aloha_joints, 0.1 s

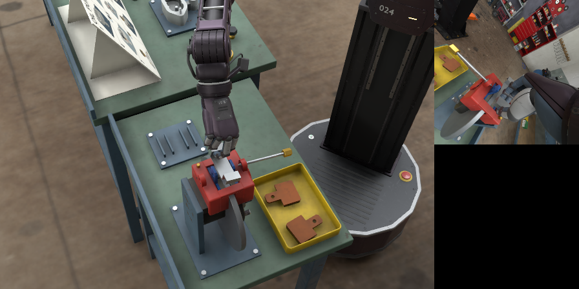R joints 96 39 -90 65 100 -58 -34, 652 -193 1063, 18 -16 -97, 60 80 -2, 12, tips 13 24 105, 20 48 105, 6 48 106, -9 36 47, -18 35 43. Torso joints 677. Base. Camera 1209 114 1952, -51 -29 -81, -48 88 0
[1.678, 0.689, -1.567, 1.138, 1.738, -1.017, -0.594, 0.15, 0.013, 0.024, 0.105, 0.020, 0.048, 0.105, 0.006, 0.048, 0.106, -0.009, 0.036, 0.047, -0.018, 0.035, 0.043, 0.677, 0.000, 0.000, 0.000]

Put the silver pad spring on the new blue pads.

[1.669, 0.687, -1.563, 1.130, 1.749, -1.023, -0.598, 0.00, 0.014, 0.036, 0.101, 0.018, 0.042, 0.103, 0.005, 0.042, 0.103, -0.009, 0.036, 0.046, -0.018, 0.035, 0.043, 0.677, 0.000, 0.000, 0.000]
